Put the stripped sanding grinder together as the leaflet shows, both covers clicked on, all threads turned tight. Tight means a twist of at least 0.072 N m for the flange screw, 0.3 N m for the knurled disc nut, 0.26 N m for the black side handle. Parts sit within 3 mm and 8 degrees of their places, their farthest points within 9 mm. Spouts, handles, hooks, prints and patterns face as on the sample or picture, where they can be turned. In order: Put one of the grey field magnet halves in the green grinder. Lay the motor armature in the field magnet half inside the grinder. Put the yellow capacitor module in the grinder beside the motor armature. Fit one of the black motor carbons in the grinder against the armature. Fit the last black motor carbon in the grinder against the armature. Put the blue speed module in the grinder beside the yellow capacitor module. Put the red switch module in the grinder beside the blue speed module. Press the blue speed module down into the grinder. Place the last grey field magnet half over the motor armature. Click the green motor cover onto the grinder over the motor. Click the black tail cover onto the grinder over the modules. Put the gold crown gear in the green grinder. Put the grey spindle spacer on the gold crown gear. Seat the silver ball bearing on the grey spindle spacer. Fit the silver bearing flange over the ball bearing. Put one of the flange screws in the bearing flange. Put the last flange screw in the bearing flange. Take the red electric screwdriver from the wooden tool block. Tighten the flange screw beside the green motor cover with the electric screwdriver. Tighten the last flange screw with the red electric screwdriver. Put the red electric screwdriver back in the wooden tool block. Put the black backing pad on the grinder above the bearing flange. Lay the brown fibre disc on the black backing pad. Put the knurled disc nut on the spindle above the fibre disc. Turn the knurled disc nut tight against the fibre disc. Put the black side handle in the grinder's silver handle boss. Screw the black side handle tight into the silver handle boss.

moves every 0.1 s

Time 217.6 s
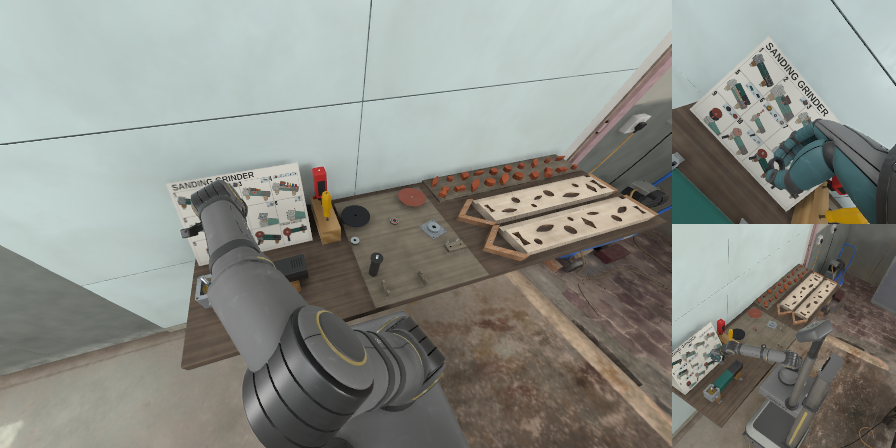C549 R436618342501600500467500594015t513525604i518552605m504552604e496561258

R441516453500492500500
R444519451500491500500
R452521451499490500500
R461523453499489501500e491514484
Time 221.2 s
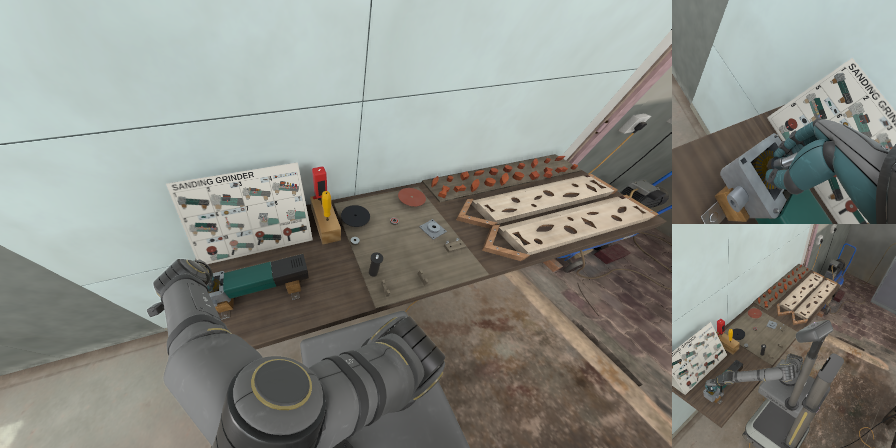C549 R415645318501600500450501586015t513525604i518552605m504552605e486572249

hold
hold
hold
Rt500508498i499495498m500497498
Rt500503500i500498500m500499500
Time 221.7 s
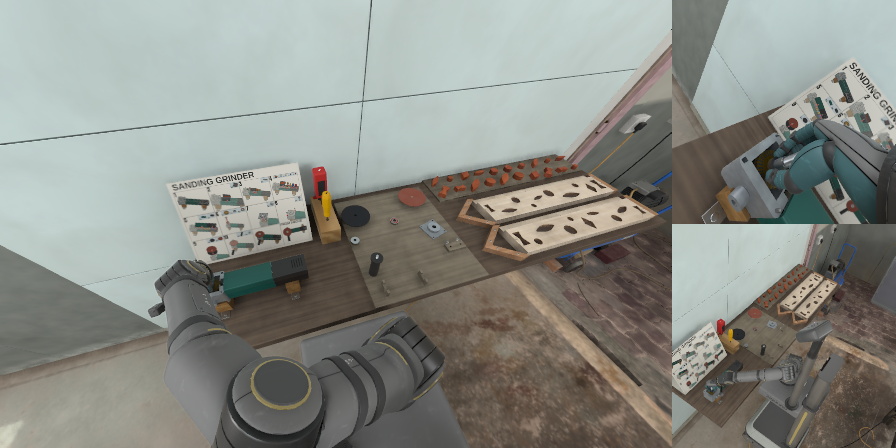C549 R415646318501600500450501586015t513524604i518552605m504552605e486572249

Rt500499500i500501500m500501500
Rt500499500i500501500m500502500
Rt500499500i500502500m500502500
Rt500498500i500503500m500503500
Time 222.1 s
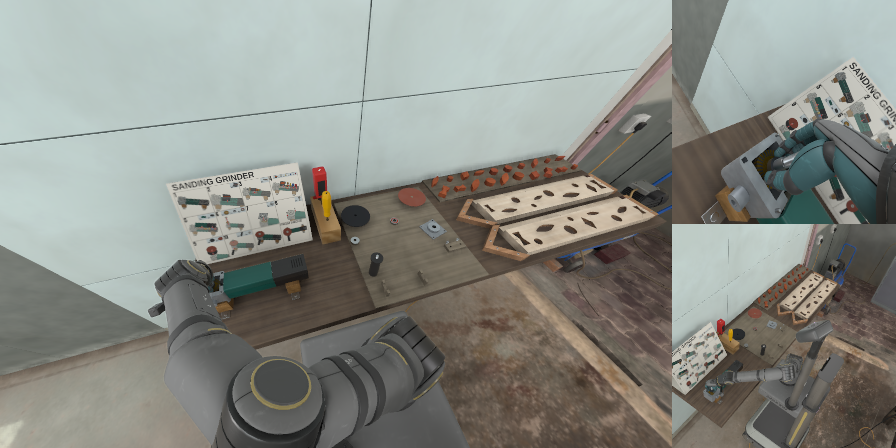C549 R415646318501600500450501586019t513522605i518554605m503553605e486572249

Rt500497499i500504500m500504500
Rm500504500
Rt500497500i500501500m500504501
Rm500504501
hold
Rt500497500
Rm500504501
Rt500496500
Rt500496501
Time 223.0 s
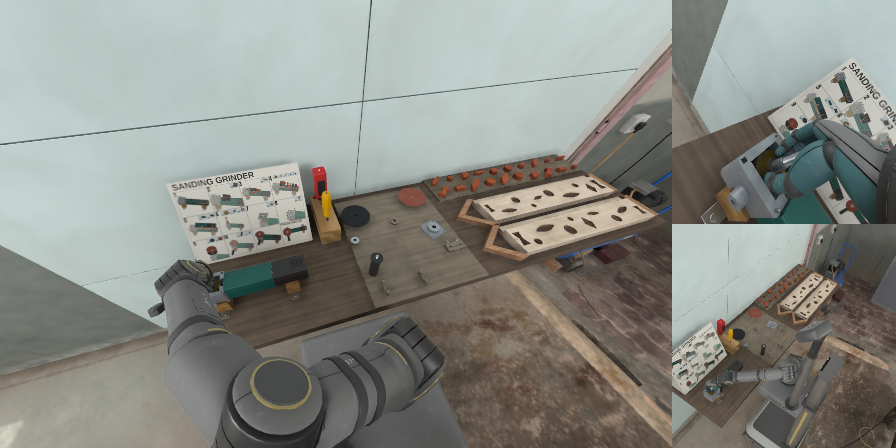C549 R415646318501600500450500586024t513520604i518557605m504556604e486572249

hold
Rm500505502
R501499501
R501490502t501496501
R501478502t501493501i500503500m500509502
R501458505t500486500i500509500m500516501
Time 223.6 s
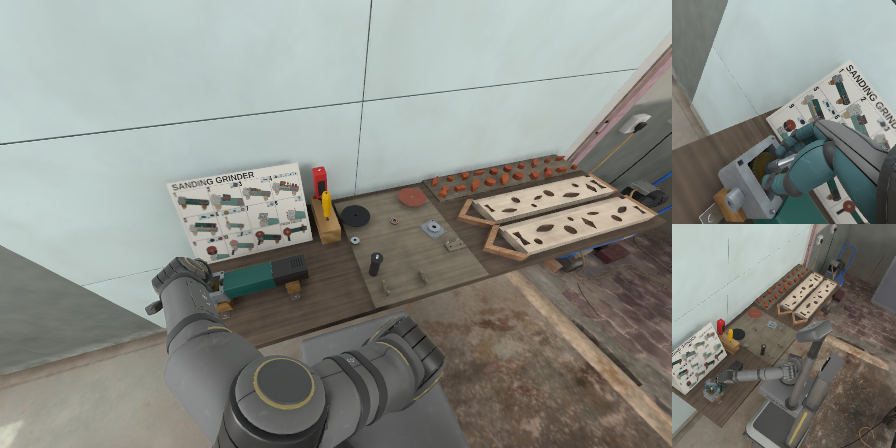C549 R415642319501600500450501586032t514516605i518559605m504562606e487572249

R503444508t499492499i500509500m500508499
R508438519t499497499m500503499
R516441532m500498499
R529452544500499500500e515480522
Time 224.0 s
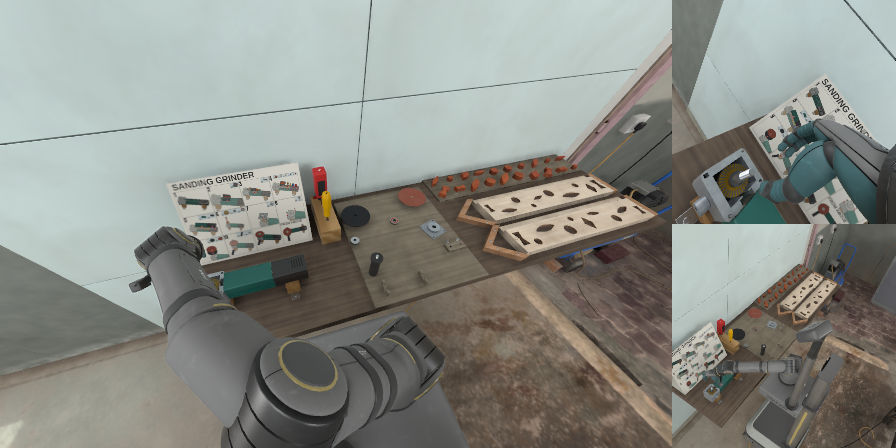C549 R417625324501600500450500586044t513511604i518566605m504568605e491566252

R540464551
R550476554
R556482553
R560486551
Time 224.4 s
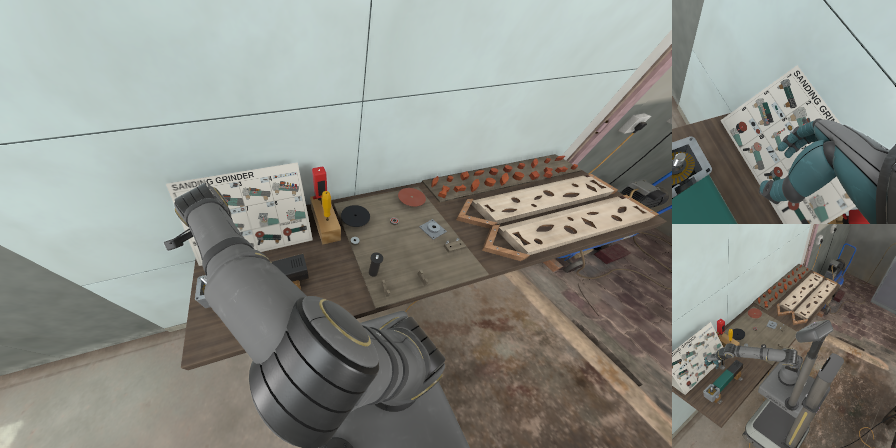C549 R431617340501600500449500586043t513511604i518567605m504567605e497560260

R563488548
R565490546
R566491544
R567493543
